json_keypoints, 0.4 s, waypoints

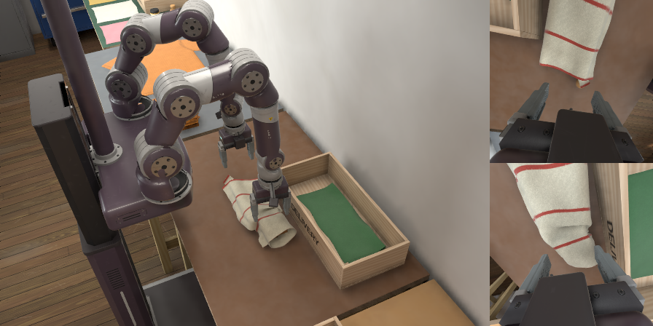R 340 -202 895, -2 0 -100, 99 -14 -2, 86. L 333 40 923, 0 0 -100, -100 1 0, 84. Base. Camera -31 -1057 1923, 25 71 -66, 92 -38 -6
{"right": {"points": [342.1, -201.2, 1015.0, 287.2, -194.1, 896.1, 392.2, -209.2, 894.1]}, "left": {"points": [332.4, 40.7, 1042.5, 280.9, 41.0, 922.3, 384.8, 40.0, 922.7]}, "base": [0.0, 0.0, 0.000]}

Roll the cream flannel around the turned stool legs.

{"right": {"points": [298.7, -220.3, 1023.4, 250.1, -219.3, 902.5, 351.6, -221.7, 904.3]}, "left": {"points": [286.7, 28.3, 1024.7, 238.3, 28.9, 904.5, 336.2, 27.9, 904.9]}, "base": [0.2, -0.1, 0.000]}
